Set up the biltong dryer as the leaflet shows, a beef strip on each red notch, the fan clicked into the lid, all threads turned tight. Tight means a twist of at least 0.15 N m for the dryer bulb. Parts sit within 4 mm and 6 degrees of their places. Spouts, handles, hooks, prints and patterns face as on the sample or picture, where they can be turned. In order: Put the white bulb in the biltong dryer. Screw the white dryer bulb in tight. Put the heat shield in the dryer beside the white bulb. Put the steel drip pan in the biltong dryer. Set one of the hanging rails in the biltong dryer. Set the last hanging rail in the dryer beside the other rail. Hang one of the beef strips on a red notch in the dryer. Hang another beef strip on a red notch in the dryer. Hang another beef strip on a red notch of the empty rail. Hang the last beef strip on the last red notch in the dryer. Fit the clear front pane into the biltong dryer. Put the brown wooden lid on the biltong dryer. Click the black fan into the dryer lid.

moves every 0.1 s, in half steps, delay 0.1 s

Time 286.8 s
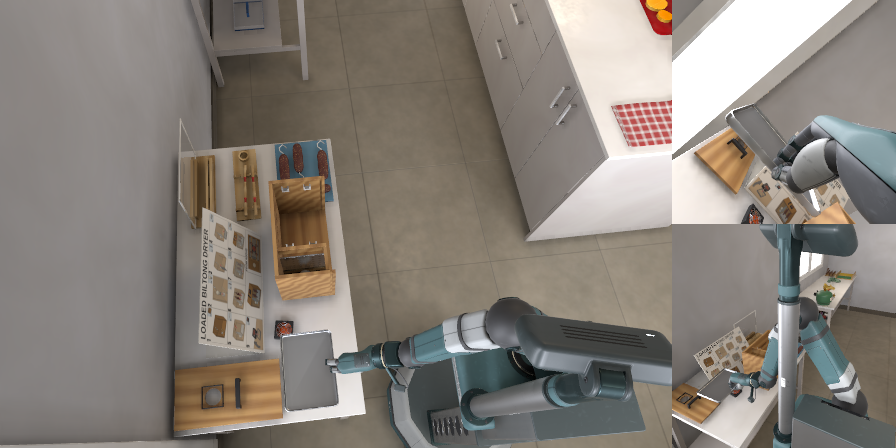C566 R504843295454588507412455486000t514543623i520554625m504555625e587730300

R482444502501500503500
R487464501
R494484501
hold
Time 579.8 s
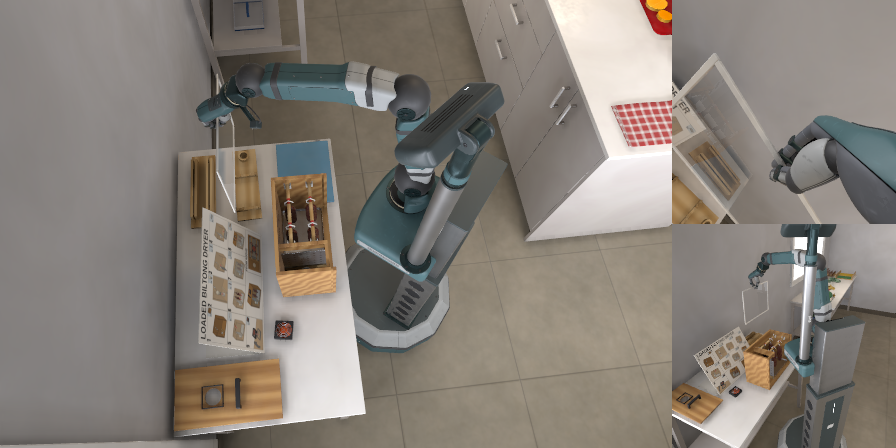C566 R425772443493596527401498483000t516540624i521552625m505552625e544717422

Rt505543472m500481488
hold
B499500500
B493500500
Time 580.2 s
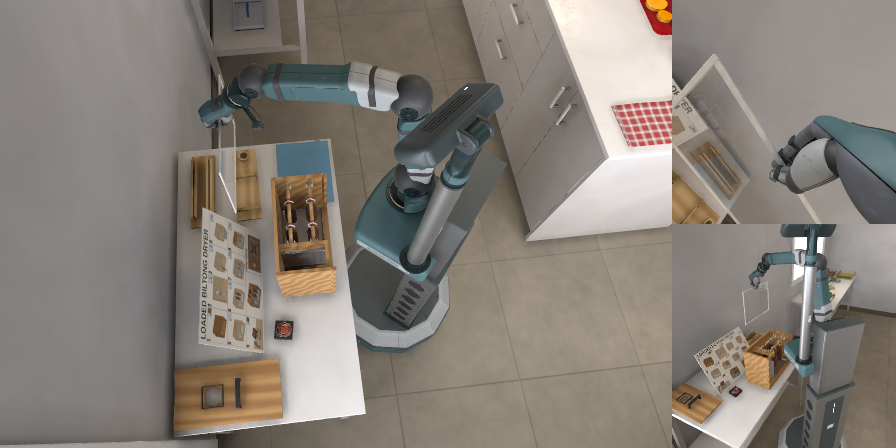C566 R426773443493596527401498483000t516540624i521552625m505552625e545717422

B482500499
R505496496 B469500495
B457501488
B448502487
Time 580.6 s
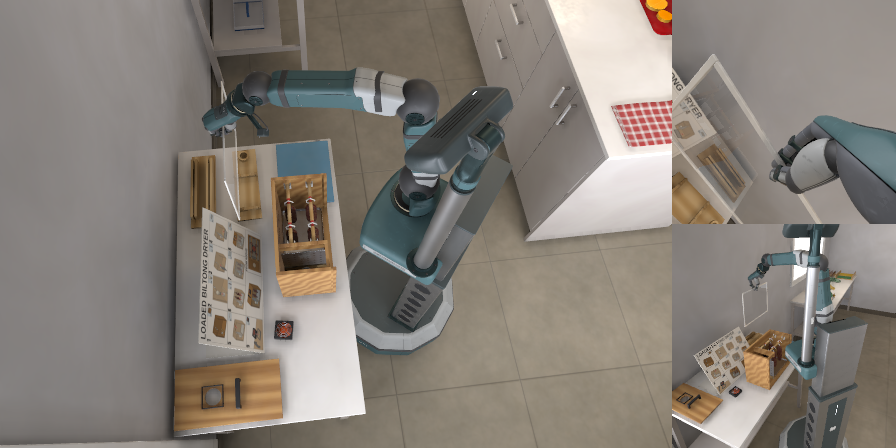C566 R431773436493596527402498481000t516540624i521552625m505552625e550717418

B441502488
B437502491
B436503492
B439503493
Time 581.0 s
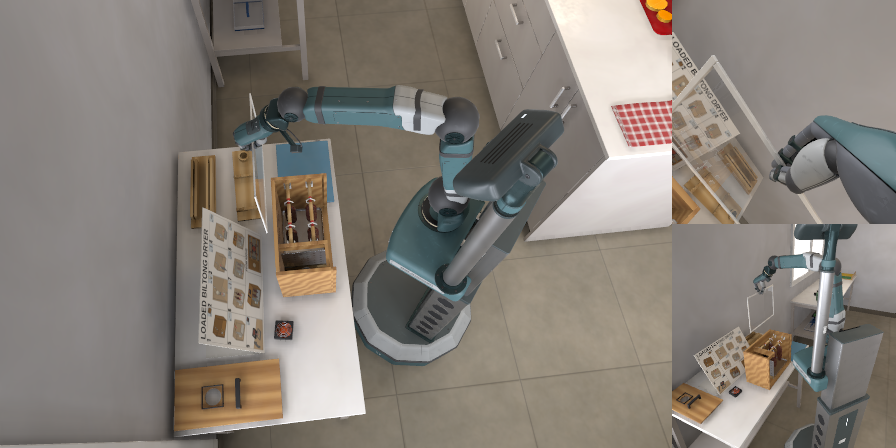C566 R455773423493596527402498482000t516540624i521552625m505552625e577717401

B444503496
B452503499
B462502501
B474502503
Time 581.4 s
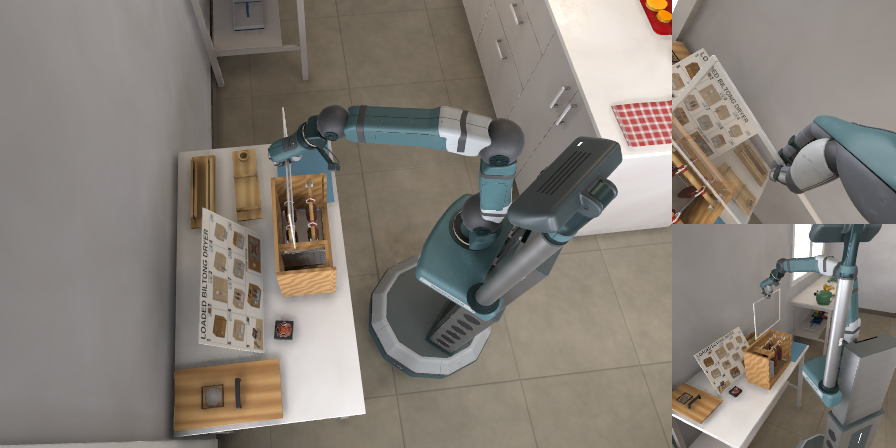C566 R475772412493596527401498484000t516540624i521552625m505552625e595717390

B487502503
hold
hold
Rt504543472i498473483m501480487
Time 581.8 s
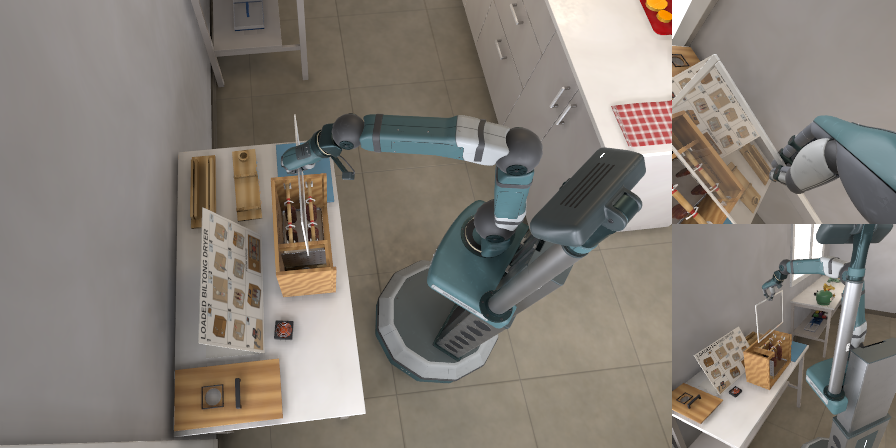C566 R479773409493596527401498483000t516540624i521552625m505552625e597717388

hold
hold
R500498500
hold
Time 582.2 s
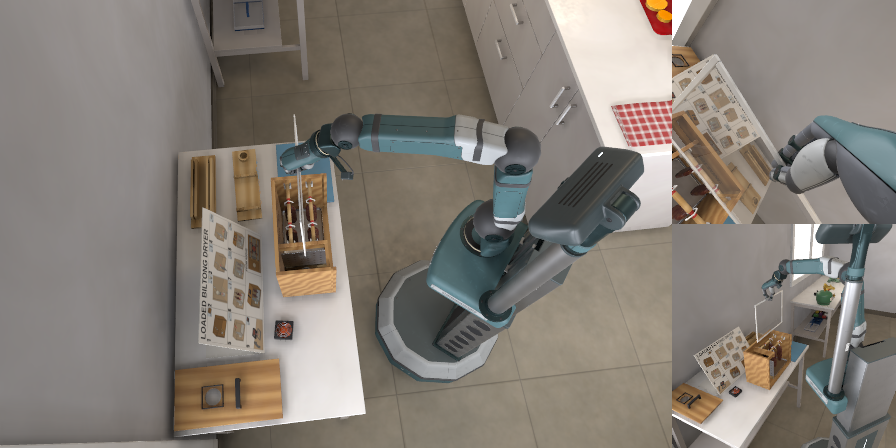C566 R479773409493596527401498483000t516540624i521552624m504552625e597717388

hold
R514508497 B500500500
R529522495
R549536491
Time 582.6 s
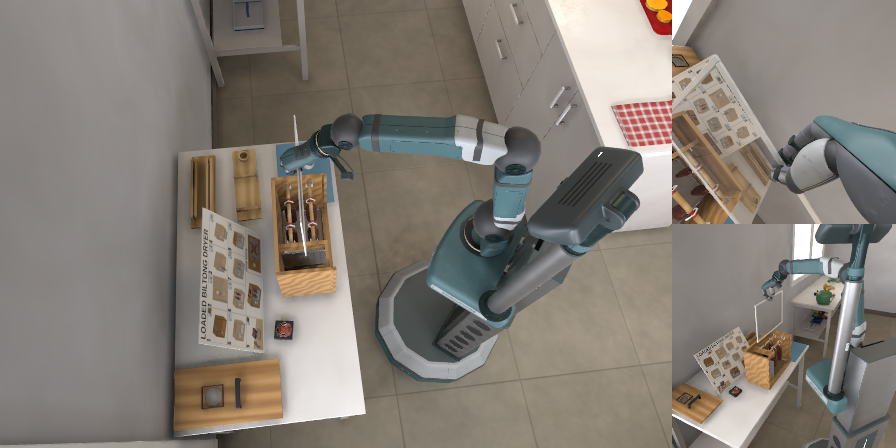C566 R480774408493596527401498483000t516540624i521552624m504552625e600717388

R563546489
R564548487501498498500
R558544488501498498500
R543532493
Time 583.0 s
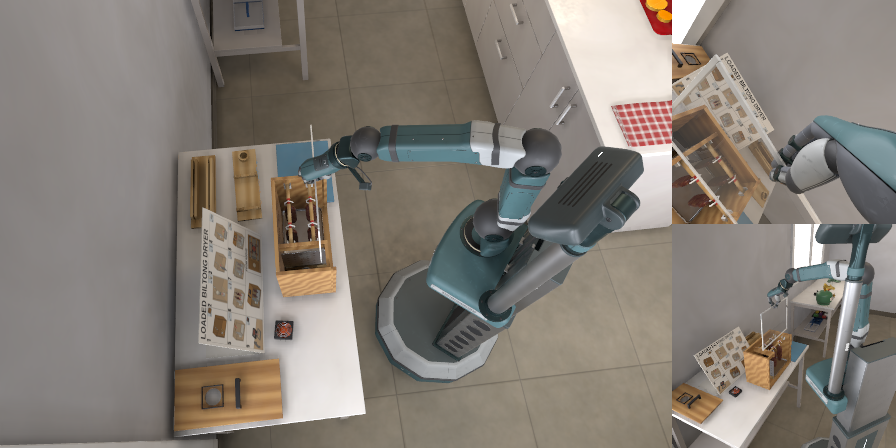C566 R491783406493596527402498482000t516540624i521552624m504552625e608716386

R528520494
R513510499
R503502499
R500498500
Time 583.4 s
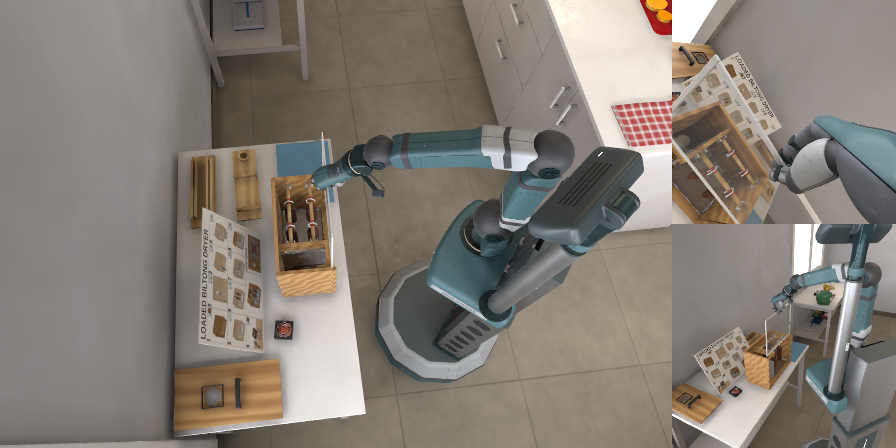C566 R498788405493596527402498482000t516540624i521552624m504552625e614716385

hold
hold
R500506500502498501500
R500512500502498504500
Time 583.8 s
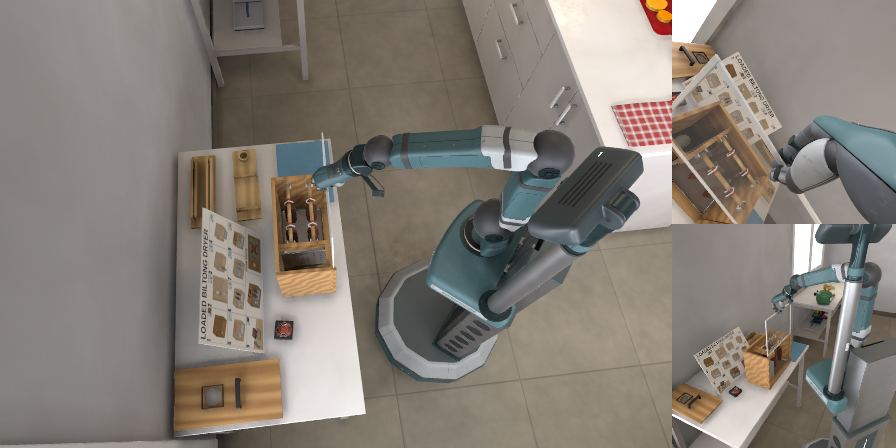C566 R498788405493596527402498482000t516540624i521552624m504551625e614716385

R500510500
Rt503543473i498473484m502480486
hold
hold
